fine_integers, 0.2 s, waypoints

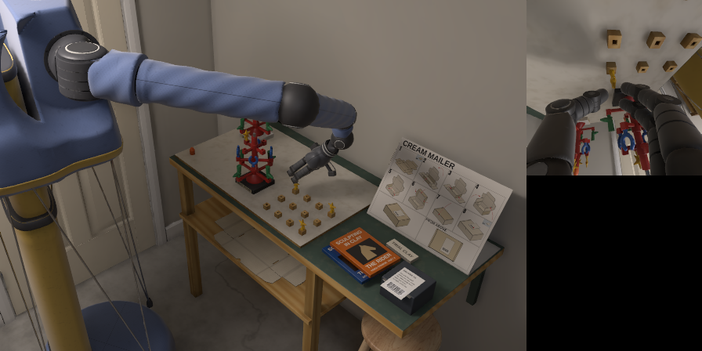R 770 -242 97, -28 55 -79, -96 -22 18, 18, tips 0 -21 177, 15 20 178, -15 20 178. Base. Camera -224 -1682 1300, 42 71 -57, 86 -51 -1
77002,-24204,9678,-21058,17795,8704,1841,0,-2119,17687,1517,1990,17814,-1517,1952,17801,0,0,0

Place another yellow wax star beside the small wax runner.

76902,-24120,9555,-21093,17781,8626,1847,0,-2127,17685,1517,2016,17813,-1517,1962,17796,-2,1,3
